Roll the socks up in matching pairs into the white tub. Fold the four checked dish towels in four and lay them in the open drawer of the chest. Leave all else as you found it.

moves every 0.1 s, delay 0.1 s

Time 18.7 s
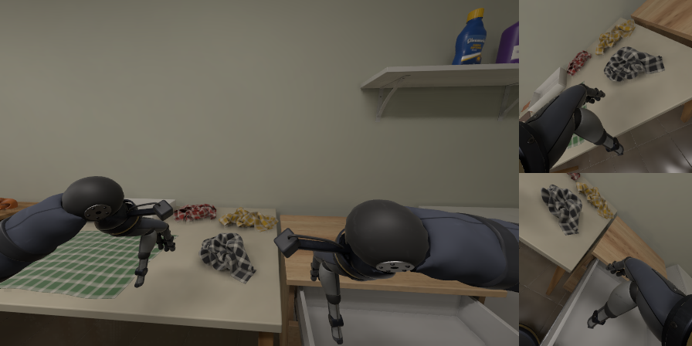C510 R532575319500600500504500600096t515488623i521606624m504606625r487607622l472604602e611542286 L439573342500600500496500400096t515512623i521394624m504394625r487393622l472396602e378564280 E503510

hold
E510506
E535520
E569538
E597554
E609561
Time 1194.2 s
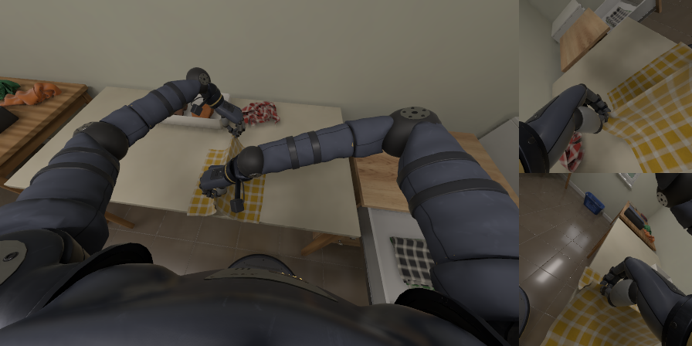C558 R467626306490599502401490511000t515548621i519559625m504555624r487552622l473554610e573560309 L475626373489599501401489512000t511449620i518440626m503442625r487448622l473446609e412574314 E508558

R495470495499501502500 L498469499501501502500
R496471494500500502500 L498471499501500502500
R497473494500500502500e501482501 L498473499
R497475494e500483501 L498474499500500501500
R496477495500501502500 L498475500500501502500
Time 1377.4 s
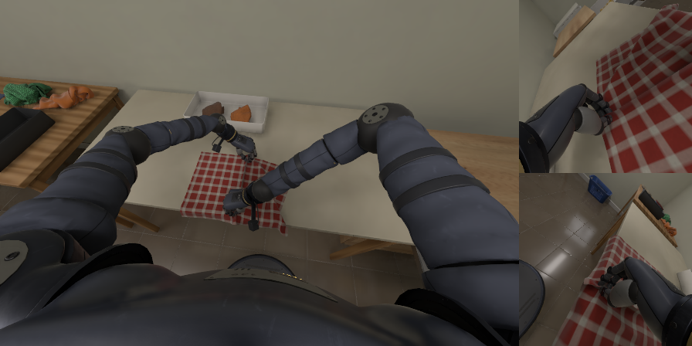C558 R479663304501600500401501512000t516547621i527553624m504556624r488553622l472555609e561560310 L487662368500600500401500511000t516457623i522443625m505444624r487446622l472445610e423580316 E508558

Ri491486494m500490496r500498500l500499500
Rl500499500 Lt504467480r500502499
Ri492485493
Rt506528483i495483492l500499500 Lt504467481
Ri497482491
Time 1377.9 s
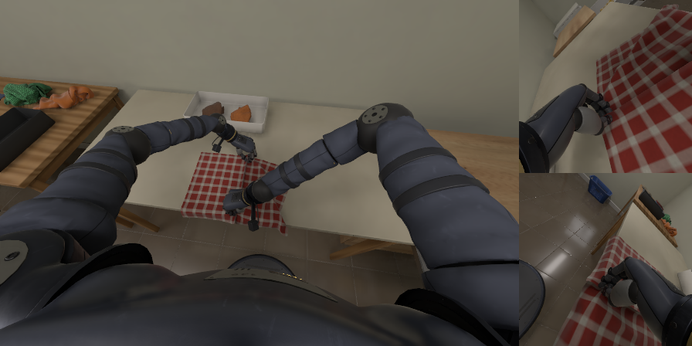C558 R479663304500600500401500512000t512548621i521554624m503556625r488552622l473554609e561560310 L487662368500600500401500511000t516457623i523443625m505444624r487447622l472445610e423580316 E508558

Rm502489495 Ll500501500
Ri494484492r500499500
R501500500 L500501500
R501496500 L500498500
R500492500500500501500t506528483i492487494e506498500 L500493500
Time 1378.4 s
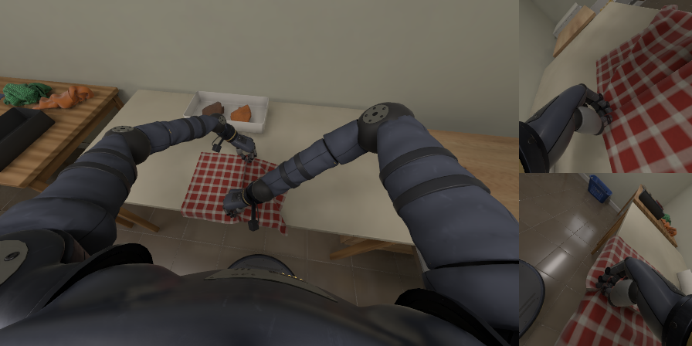C558 R479662304501600500401501512000t514549621i528551624m504557625r488551622l473553609e561559310 L487662368500600500401500511000t517457623i523443625m505444624r487447621l472446610e423580316 E508558

R499488500e509496500 L500488500i497520491
R500486499e508495500 L500486499
R500486499500500501500i494485493e508494500 L500485499500501501500
R500487500i494485492e508494500 L500486500
R501487500e507494500 L500487501500500501500
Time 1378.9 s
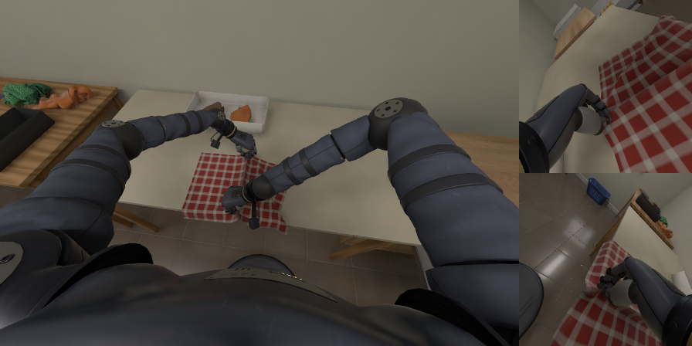C558 R479656304499600500401499512000t512549621i523552624m504557625r488551622l473553609e564557310 L487656367499600500401499512000t514456622i516443625m504444624r487447621l472446610e420576317 E508558

R500488500i497484491e505494500 L500489501
R499491500500500501500e504496500 L500491500
R500495499e503498500
Ri496484492e502499500 L500498500
hold
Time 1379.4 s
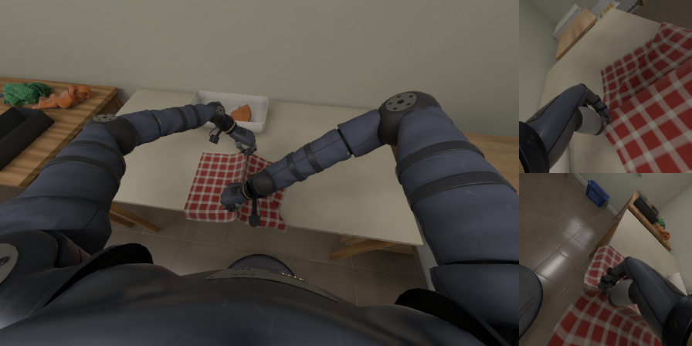C558 R479650304498600501401498512000t512550620i523552624m504558626r488551622l473553609e567554310 L487651367498600500401498512000t514456622i516442625m504444624r487447621l472446610e418573317 E508558

hold
Ri493487493
Ri493488494
Ri495486493
Rt510526484i500484492
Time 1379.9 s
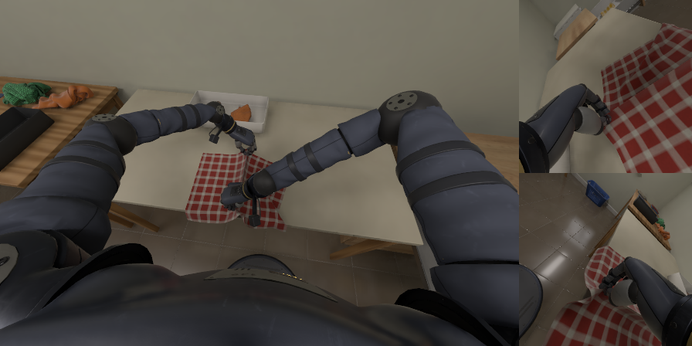C558 R479650304498600500401498512000t510551620i521552624m503559626r488552622l473553609e567554310 L487651367498600500401498512000t514456622i516442625m504444624r487447621l472446610e418572317 E508558

hold
Rm501485493
hold
hold
hold
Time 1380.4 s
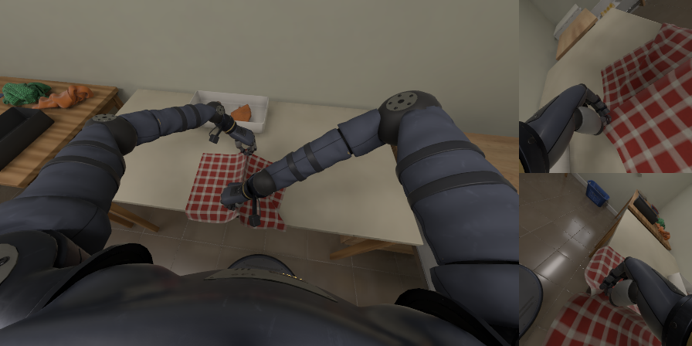C558 R479650304498600500401498512000t508551619i518552624m502560627r487552622l473553609e567554310 L487651367498600500401498512000t514456622i516442625m504444624r487447621l472446610e418572317 E508558

hold
hold
hold
R498494500e506503499 L499494500500500501500
R497488500500500501500e507501499 L498487500
R497485500500500502500e508499499 L497484500501500501500
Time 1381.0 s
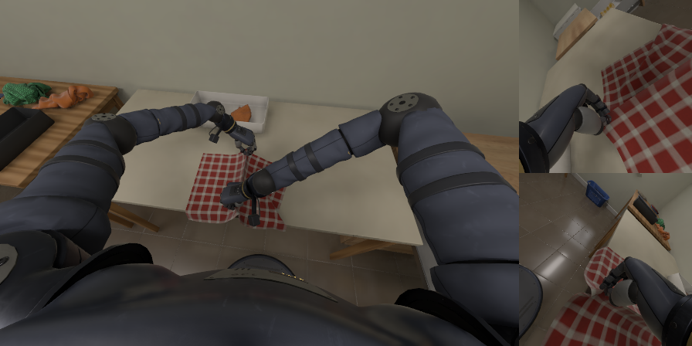C558 R479648304498600500401498512000t508551619i518552624m502560627r487552622l473553609e569555310 L486649367498600500401498512000t514456622i516442625m504444624r487447621l472446610e417571317 E508558

R496484500e508500499 L496484500501500502500
R496482500500500502500e510502498 L496481501500500502500
R495481500e510502498 L496480501500501502500
R495479500500500502500e506496499 L496479500500501502500
R494478500500500502500e502487501 L495477500500500502500
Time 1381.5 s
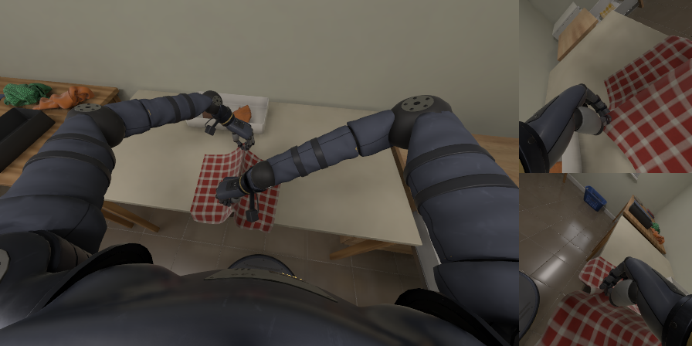C558 R476640304495600500401495512000t508551619i518552624m502560627r487552622l473553609e573555309 L484641368494600501401494513000t514456622i516442625m504444624r487447621l472446610e415566317 E508558

R493475500500501503500e500483501 L494475500500500502500e493485500
R492473500e500482500 L493473501500500503500e497488501
R493472501501500502500e500481500 L494471501e494481499
R493473500500500503500e499481499 L493474499500500502500
R492471500 L493471501501500502500
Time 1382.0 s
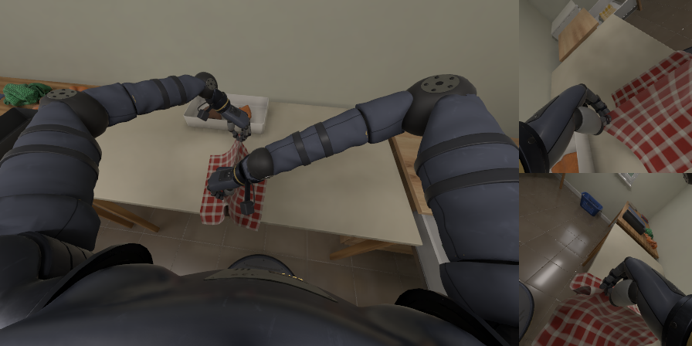C558 R472626305490600501401490512000t508551619i518552624m502560627r487552622l473553609e573546309 L480626368490600501401490513000t514456622i516442625m504444624r487447621l472446610e411558317 E508558

R491471501500500502500 L493471501500500502500
R492473500501500502500 L492473500500500502500
R492474500501501502500 L492473501500500502500
R493475500500501502500 L494474501500501502500
R493476500 L494476500500501502500
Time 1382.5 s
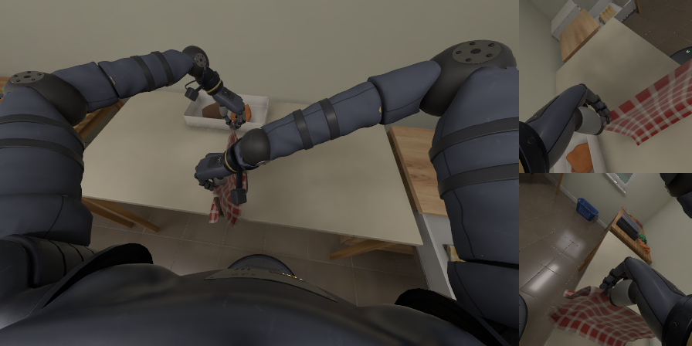C558 R467609305486599501402486513000t508551619i518552624m502560627r487552622l473553609e571534308 L476609368486599502402486513000t514456622i516442625m504444624r487447621l472446610e407548316 E508558

R494478500500500501500 L494479500500500502500e498485498
R494480500500500502500 L494481500
R494482500e497485497 L495482500500500501500
R495483501500500501500e496485497 L495483501
R496485501 L496484501500500501500
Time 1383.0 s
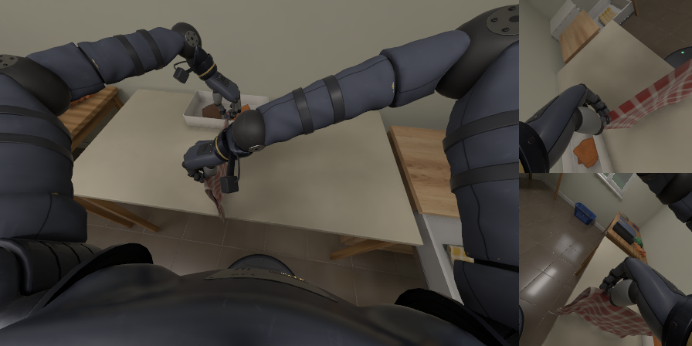C558 R464599305484599501402484513000t508551620i518552624m502560627r487552622l473553609e570525306 L473599368484599502402484513000t514456622i516442625m504444624r487447621l472446610e406542315 E508558

R496487500500500501500 L496487500500500502500
R497492500 L498492500
hold
hold
L500500500
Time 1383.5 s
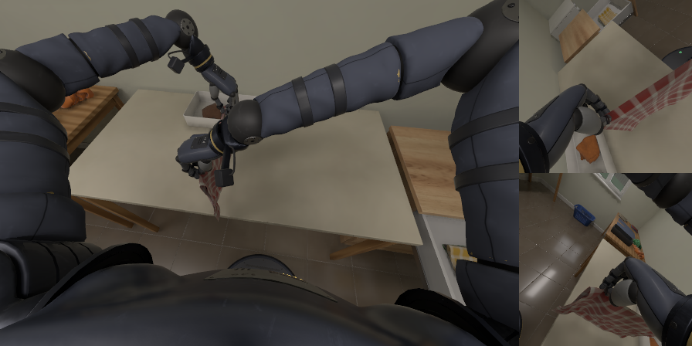C558 R463595306483599501402483513000t508551620i518552624m502560627r487552622l473553609e570524306 L472595368483598502402482513000t514456622i516442625m504444624r487447621l472446610e406540314 E508558

hold
hold
hold
hold
hold
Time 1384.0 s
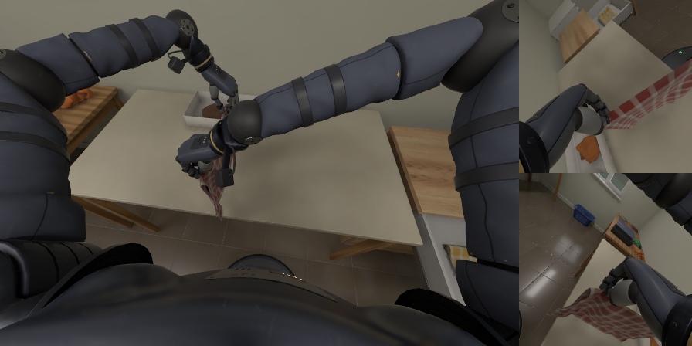C558 R463595306483599501402483513000t508551620i518552624m502560627r487552622l473553609e570524306 L472595368482598502402482513000t514456622i516442625m504444624r487447621l472446610e406540314 E508558

hold
hold
hold
hold
hold
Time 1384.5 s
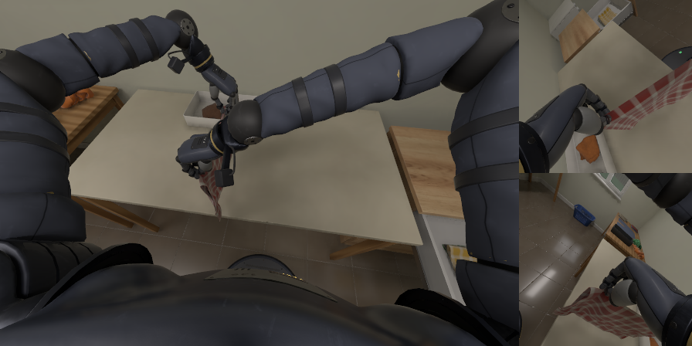C558 R463595305483599501402483513000t508551620i518552624m502560627r487552622l473553609e570524306 L472595368482598502402482513000t514456622i516442625m504444624r487447621l472446610e406540314 E508558

hold
hold
hold
hold
hold
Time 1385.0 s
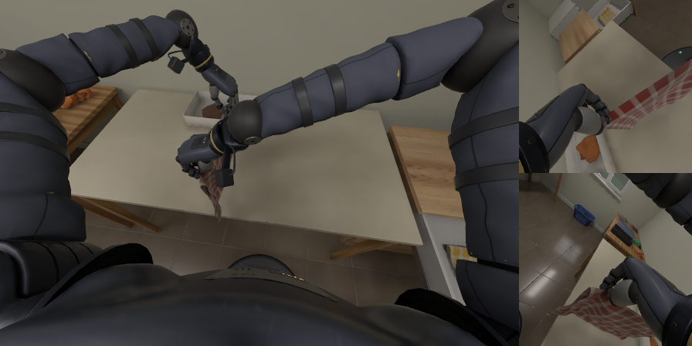C558 R463595306483599501402483513000t508551620i518552624m502560627r487552622l473553609e570524306 L472595368482598502402482513000t514456622i516442625m504444624r487447621l472446610e406540314 E508558

R501506499501501500500 L500507499
R501514498 L501514499
R502517497 L502518499
R503517498500500501500 L503517499
R505515498 L505516499
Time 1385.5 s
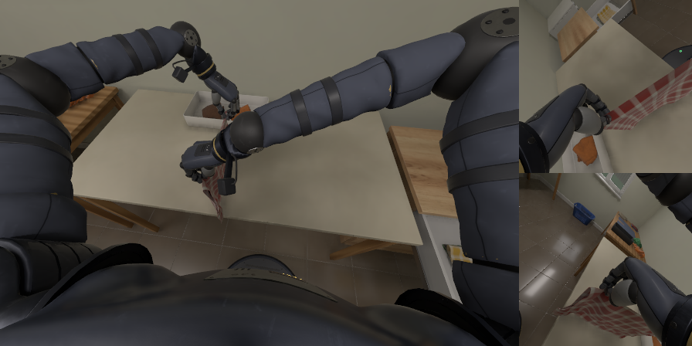C558 R464602305483598502402483513000t508551619i518552624m502560627r487552622l473553609e570529307 L472602368482598502402482513000t514456622i516442625m504444624r487447621l472446610e406544315 E508558

R508515498 L507515499501500499500
R513514498 L512514498
R516514497 L516513497
R518515497 L519514497
R520516497 L520515498
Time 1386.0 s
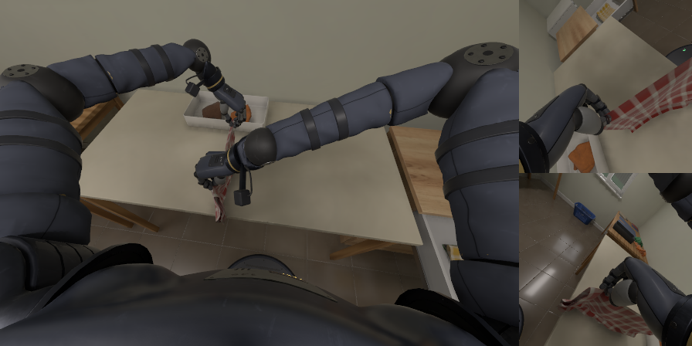C558 R470609304482598502402482513000t508551619i518552624m502560627r487552622l473553609e575536308 L478609367483599503402483513000t514456622i516442625m504444624r487447621l472446610e408547316 E508558

R520517497500500499500 L520517498e512506506
R520518497 L521518497500500499500e514506505
R520519497500500499500 L521519497500500498500e514507506
R522520497500500498500 L521520497
R523520496 L523520497500500499500
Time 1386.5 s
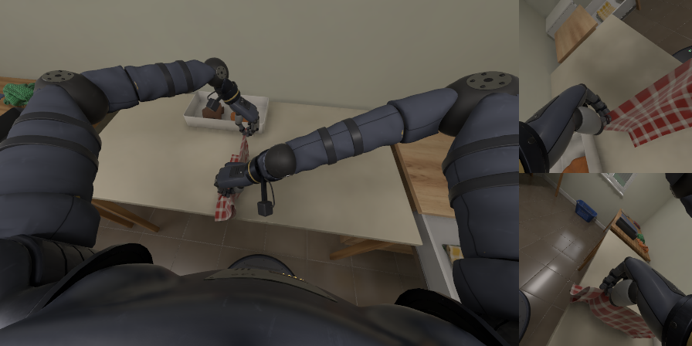C558 R482621302484599502402484513000t508551619i518552624m502560627r487552622l473553609e587545306 L490621366485599502402484513000t514456622i516442625m504444624r487447621l472446610e417552320 E508558

R523521496500500499500 L524520497500500498500
R524521497500500499500 L524521497
R524521497500500498500 L524521497
R524522496 L524521496500500499500
R524522496500501498500e517510491 L524521496500500498500
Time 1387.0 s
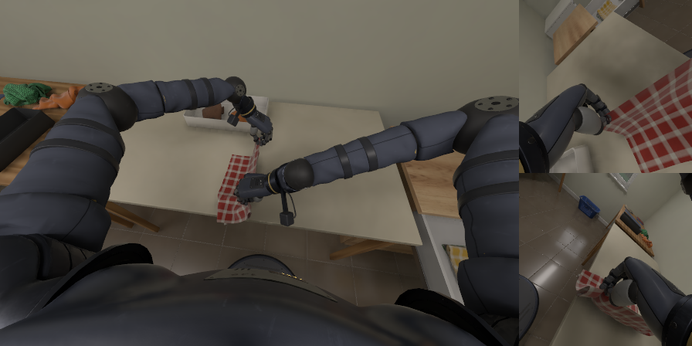C558 R494631301487599502402486513000t508551619i518552624m502560627r487552622l473553609e595551302 L502631364486599502402486513000t514456622i516442625m504444624r487447621l472446610e425558322 E508558

R524521496499501498500 L524521497500500497500e518512502
R523520497499500498500 L524521497
R523521497500500498500 L523520497500499498500
R523521497500500497500 L522520497500500497500
R522519497 L521518497500500497500
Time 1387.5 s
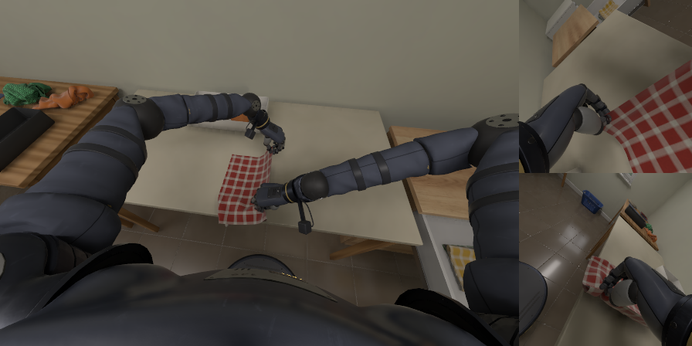C558 R507642299490599502401490513000t508551619i518552624m502560627r487552622l473553609e603555297 L515642362490600501401490513000t514456622i516442625m504444624r487447621l472446610e436565323 E508558

R520517497500500498500 L520518497500500498500
R519516497500500497500 L520517497500500498500
R519515497 L519515497500500498500
R518514497499500498500 L518513498500500498500
R517513497499500498500 L517512498500500498500
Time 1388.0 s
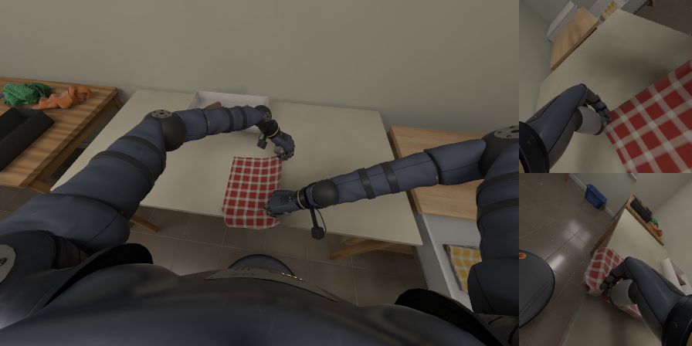C558 R518651298494600501401494513000t508551619i518552624m502560627r487552622l473553609e608558293 L526651361494600500401494513000t514456622i516442625m504444624r487447621l472446610e446574322 E508558

R516511498500500498500 L517511498500500497500
R516510497500501498500 L516510498
R515509498500501498500 L515509498501500498500e515505497
R515509498500500498500 L514509498501500498500
R514509498500500498500 L514508499500500498500
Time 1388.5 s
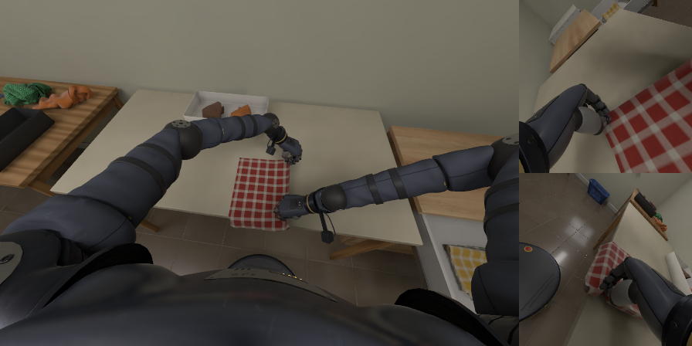C558 R526657296498600501401497514000t508551619i518552624m502560627r487552622l473553609e612558290 L535657360498600501401498514000t514456622i516442625m504444624r487447621l472446610e455579320 E508558

R512508498499500498500 L513508498
R508504498 L508505499
hold
hold
R499500500
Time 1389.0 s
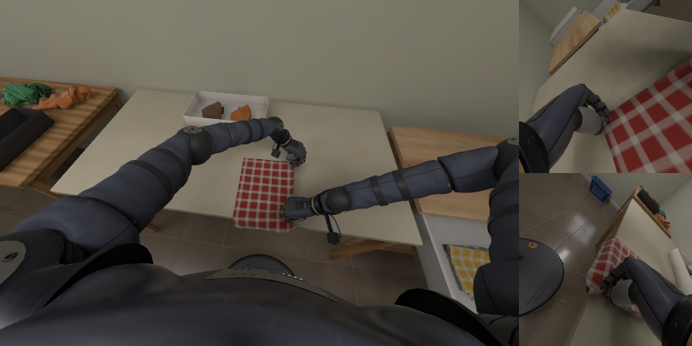C558 R531660296500600500401500513000t508551619i518552624m502560627r487552622l473553609e613557289 L539660359500600500401500514000t514456622i516442625m504444624r487447621l472446610e461582318 E508558

hold
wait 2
Rt511524486i502485492m503486493r500499499 Lt506470483l500499500
Rt509509495i502494497m502493496r500504500l499505500 Lt504484492i503513495m500502498r500495501l500495500
Rt508488503i503507501m502502498r500511500l499510500 Lt501506500i503500499m500494500r500491500l500490500
Rt508477505i503513502m501506498r501509499l500513500 Lt501516502i503492500m500490501r501492499l500488500
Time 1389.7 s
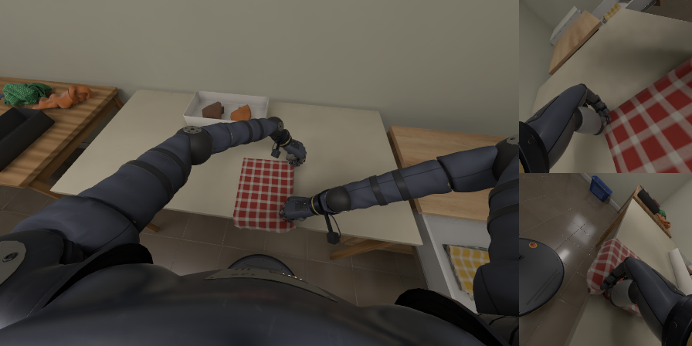C558 R531660296500600500401500513000t507551619i519552623m503561627r487555622l472555609e613557290 L539660359500600500401500514000t515456622i518442625m504443624r487445622l472443610e461582318 E508558

Rt509474505i501516502r500511499l500510500 Lt500518503i503490501m500490502r500491500
Rt505480503i501511501m500505500l501507500 Lt500514502m500494501r500493500l500494500
Rt501493501i500503500r500504500 Lt500505501i501497501
Rt499500500 Lm500501500r500498500
Rt499503500 Lt500499500m500501500
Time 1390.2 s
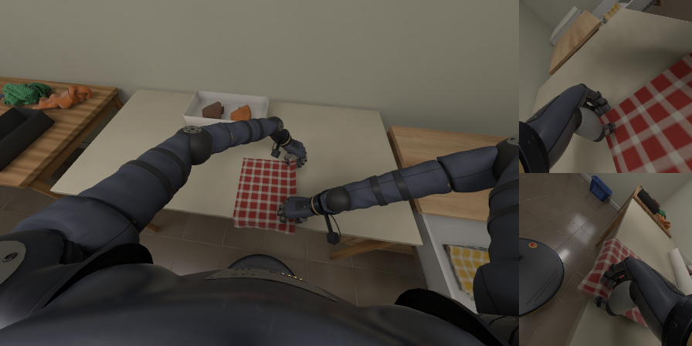C558 R531660296500600500401500513028t516524624i521568625m504567625r487567621l473568609e613557290 L539660359500600500401500513026t515474625i521433626m504433625r487434621l472432610e461582318 E508558

Rm500499500
hold
hold
hold
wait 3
R504492499 L505492499
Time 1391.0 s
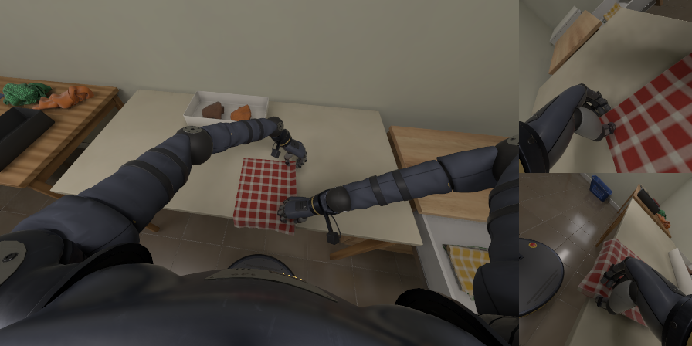C558 R531660296500600500401500513024t515527624i521567625m504566625r488567621l473569609e613557290 L539660359500600500401500514025t515473625i521433626m504434625r487433621l472431610e461582318 E508558

R509484498 L510485498
R510484498501501501500 L510483498500499499500
R508488498501502502500 L506485498
R505491498501503504500 L501487498500497500500
R504493498502505506500 L497489498500495500500
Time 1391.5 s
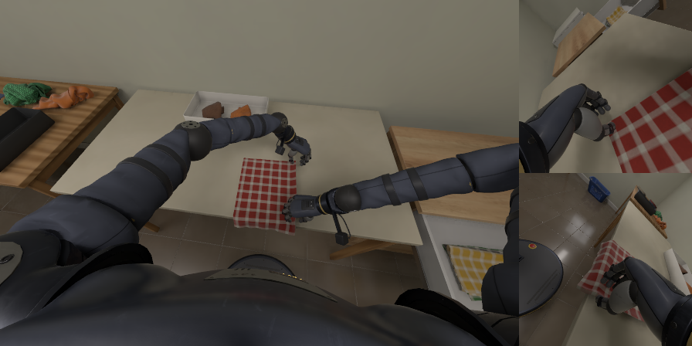C558 R534654295498600501401498515024t515527624i521567625m504566625r488567621l473569609e617552286 L543653359501600500401500513025t515473625i521433626m504434625r487433621l472431610e460578320 E508558

R504495498502506508500 L494490497500495500500
R504495497502507509500 L493488495500495500500e483485507
R503495496503507509500 L491489492500495500500
R503496495503507509500 L489490491500494500500
R502497495503508510500 L487492489499493500500
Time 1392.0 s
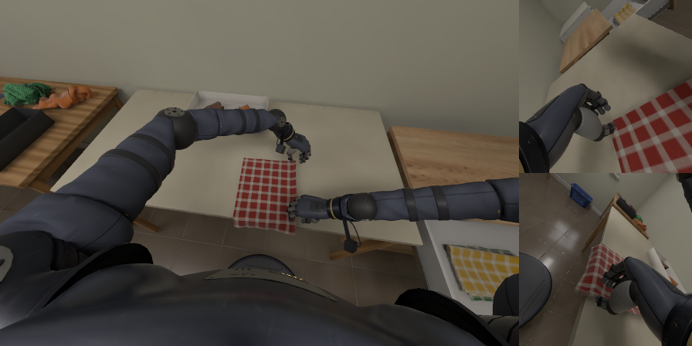C558 R536650294482598507405481527024t515527624i521567625m504566625r488567621l473569609e630561267 L539647356500600501400500502025t515473625i521433626m504434625r487433621l472431610e449570323 E508558

R501498495503508511500 L486493488499493500500
R502499494503509511500 L485494488500493499500
R502499494504509510500t500499500i500501500m500502500r500501500l500501500 L484496488501493498500t500501500i500499500m500499500r500499500l500498500
R501500494504508508500 L483499488502492496500
R500500494504508506500r500502500l500502500 L483500488504491493500i500500499l501500500
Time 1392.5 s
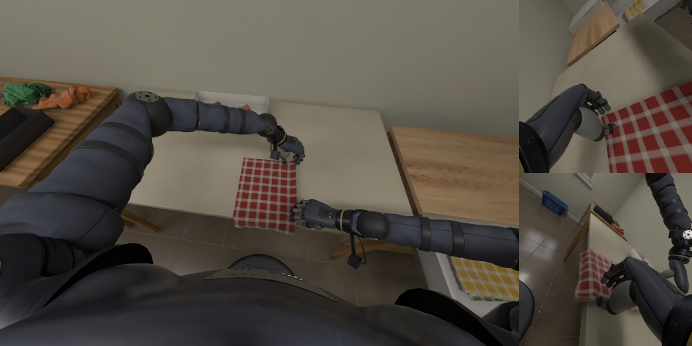C558 R536649291467593515415464538025t515527624i521567625m504566625r488567621l473569609e635572248 L532644350502600501401502490025t515473625i521433626m504434625r487433621l472431610e440563324 E508558

R499501495504508504500t500498500i500502500m500502500r500502500l500502500 L484501487504491492500t500502500i500498500m500498500r500498500l500498500e475491497
R499501495503507503500 L485501486502492492500i500498500e470510493
R498500495503506503500 L486501486502493493500
R498500495503507504500t500498500i500502500m500502500r500502500l499502500 L484500487503492493500t500502500i500498500m500498500r500498500l500498500
R498501494504508504500 L480500486505490492500
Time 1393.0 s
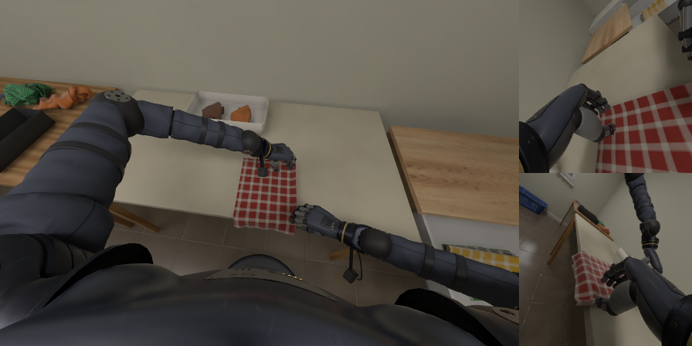C558 R536650289463589526424455546030t515525624i521569625m504569625r488569622l473571609e634583229 L525645343514599508404516476029t515475625i521431625m504431625r487431621l472428610e424564321 E508558

R498502492504509504500t500497500i500503500m500503500r500503500l500503500 L476500484506489490500t500503500i500497500m500497500r500497500l500498500
R498501490505510505500i500502500l500502500 L473501481506488489500i500498500
R498501490505510505500t500497500i500503500m500503500r500503500l500503500 L471502478506487489500t500503500i500497500m500497500r500497500l500497500
R498502490505511505500 L470502476507486488500
R497502490505511505500t500497500i500503500m500503500r500503500l500503500 L470502476507486488500t500503500i500497500m500497500r500497500l501497500
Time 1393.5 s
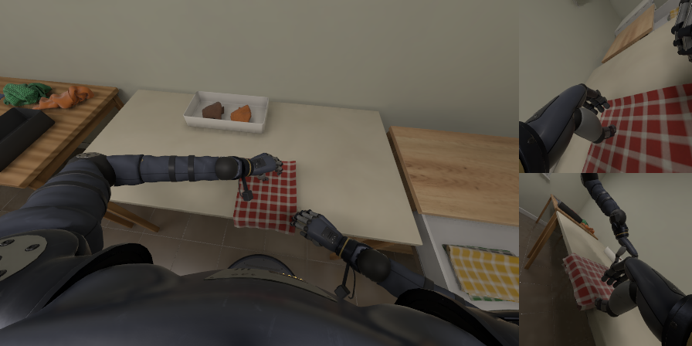C558 R535650285460583539437445554036t515522624i521572625m504573625r488573622l473575609e625593206 L512644334529593522416536459036t515478625i521428625m504428625r487427622l472426610e401590299 E508558

R497503490505511505500 L472502476506487489500e475528436
R497503491504510505500t500498500e462511458 L475502476506487489500t500501500i500499500m500499500r500499500e482522437
R497502492504510505500t500498500i500502500m500502500r500502500l500502500e461508462 L478503475506488489500t500502500i500498500m500498500r500498500l500498500e488520435
R496502492504510505500t500498500m500501500 L479503474506488489500t500502500e494518430
R496502493505510504500t500498500m500502500r500502500l500502500 L481503474506488490500t500503500i500498500m500498500r500498500l500498500
